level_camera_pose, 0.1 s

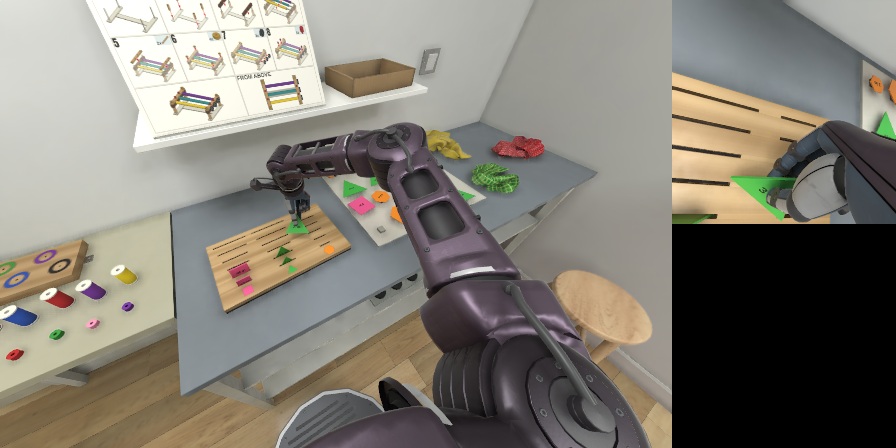R -119 477 456, 6 90 -43, 0 43 90, 1, tips 12 33 104, 20 46 105, 5 46 104, -8 35 50, -18 34 46. Base. Head -28 47. Camera 564, 0 73 68, 100 0 0
R470619364506590457500543590001t500500500i500500500m500500500r500500500l500500500 B500500500 E500500

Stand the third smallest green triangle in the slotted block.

R466620362514590460485542589000t500503499i499498499m500498499
